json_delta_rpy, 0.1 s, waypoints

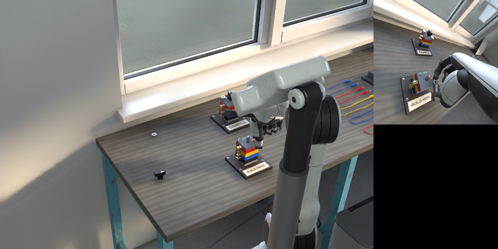R 497 -238 97, 2 -4 -100, 72 -69 4, 1, tips 18 50 155, 31 81 158, 9 63 98, -14 59 89, -30 58 79. Base. Camera -514 641 1128, 70 -41 -59, -50 -86 0

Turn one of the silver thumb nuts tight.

{"arm": {"position": {"x": -0.3, "y": 0.7, "z": 0.5}, "rotation": {"roll": -0.1, "pitch": 0.0, "yaw": 0.0}, "grip": 0.00, "thumb": {"thumb_x": 10.0, "thumb_y": 9.0, "thumb_z": -5.0}, "index": {"index_x": -4.0, "index_y": -9.0, "index_z": -5.0}, "middle": {"middle_x": 0.0, "middle_y": 0.0, "middle_z": -0.5}, "ring": {"ring_x": 0.0, "ring_y": 0.0, "ring_z": 0.2}, "little": {"little_x": -0.4, "little_y": 0.0, "little_z": -1.0}}, "base": {"forward": 0.0, "left": 1.1, "turn_left": 0.0}}
